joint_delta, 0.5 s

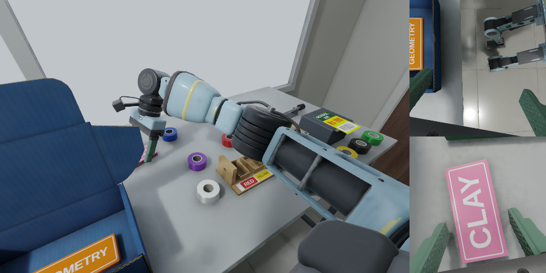R joints 116 17 -65 44 93 -93 -75, 684 -145 824, -8 42 -90, 98 19 0, 75. L joints 125 55 -44 129 134 -101 -20, 311 189 1032, -14 -40 -90, -95 32 0, 110. Torso joints 276. Base. Head -36 36. Camera 224 -52 1192, 65 -48 -59, -59 -81 0

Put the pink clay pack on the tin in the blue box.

R497497498496496501498478 B500500500
